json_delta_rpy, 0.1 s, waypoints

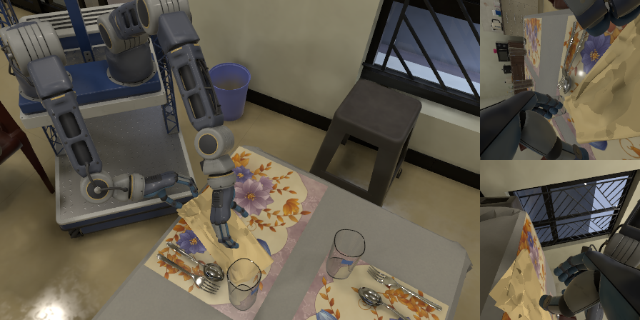R 748 201 72, 34 57 -75, -32 82 48, 35, tips 13 15 104, 17 63 105, 3 63 106, -10 63 102. L 871 299 78, 32 49 -81, -74 67 12, 70, tips 13 2 104, 18 -80 106, 3 -81 105, -11 -81 103. Camera 1345 150 937, -60 19 -77, 28 96 2

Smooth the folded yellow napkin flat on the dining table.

{"right": {"position": {"x": 15.4, "y": 16.0, "z": -20.0}, "rotation": {"roll": -2.3, "pitch": -1.0, "yaw": -0.2}, "grip": 0.42, "thumb": {"thumb_x": 0.1, "thumb_y": -0.2, "thumb_z": 0.0}, "index": {"index_x": 0.7, "index_y": 0.0, "index_z": 0.5}, "middle": {"middle_x": 0.0, "middle_y": 0.1, "middle_z": 0.0}, "ring": {"ring_x": 0.2, "ring_y": 0.8, "ring_z": -0.1}}, "left": {"position": {"x": 16.5, "y": -15.7, "z": -30.0}, "rotation": {"roll": 0.6, "pitch": 0.4, "yaw": 0.8}, "thumb": {"thumb_x": 0.1, "thumb_y": -0.1, "thumb_z": 0.0}, "index": {"index_x": 0.0, "index_y": -0.2, "index_z": 0.0}, "middle": {"middle_x": 0.0, "middle_y": -0.2, "middle_z": 0.0}, "ring": {"ring_x": 0.0, "ring_y": -0.2, "ring_z": 0.0}}}
